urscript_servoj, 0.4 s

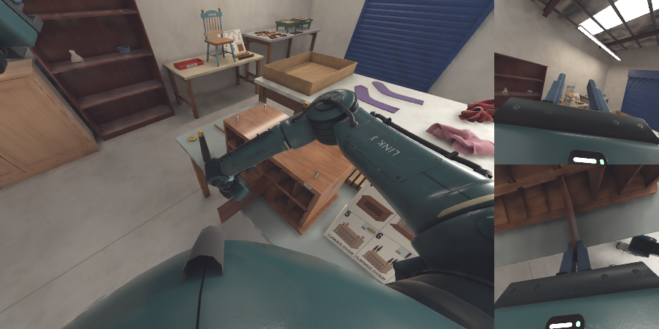R joints 87 4 -123 86 75 -78 150, 449 -65 118, 20 -37 -91, -87 -49 1, 5. L joints 71 68 -53 129 -12 -50 86, 521 260 667, 89 -9 46, -10 -100 0, 42. Torso joints 383. Base. Head -11 47. Camera 107 -14 650, 67 -13 -73, -18 -98 0
servoj([1.5225, 0.0693, -2.1508, 1.5080, 1.3046, -1.3605, 2.6188]) # right
rq_move(243) # right
servoj([1.2456, 1.1885, -0.9165, 2.2464, -0.2044, -0.8672, 1.4984]) # left
rq_move(158) # left
set_torso([0.383])
set_base([0.000, 0.000, 0.0000])
set_head([-0.1853, 0.8244])

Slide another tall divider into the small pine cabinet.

servoj([1.5256, 0.0867, -2.1536, 1.5141, 1.2993, -1.3549, 2.6096]) # right
rq_move(255) # right
servoj([1.2465, 1.1881, -0.9165, 2.2464, -0.2039, -0.8676, 1.4978]) # left
